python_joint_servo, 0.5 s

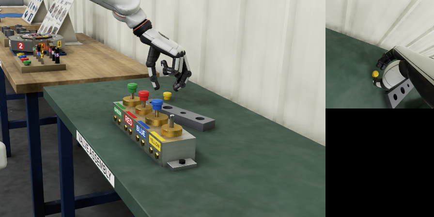R joints 19 19 95 -39 41 36, 685 -260 900, 0 -1 -100, 69 -72 1, 43, tips 22 35 177, 33 98 178, 9 99 178, -14 57 93, -30 56 84. Torso joints 378. Base. Camera -371 -1202 1275, 71 64 -31, 68 -73 3
arm.servo_j([0.330, 0.333, 1.649, -0.689, 0.723, 0.623])
arm.gripper.move(0.043)
arm.move_thumb(0.022, 0.035, 0.177)
arm.move_index(0.033, 0.098, 0.178)
arm.move_middle(0.009, 0.099, 0.178)
arm.move_ring(-0.014, 0.057, 0.093)
arm.move_little(-0.030, 0.056, 0.084)
torso.move(0.378)
base.move(0.000, 0.000, 0.000)

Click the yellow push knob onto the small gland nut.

arm.servo_j([0.334, 0.335, 1.646, -0.685, 0.726, 0.616])
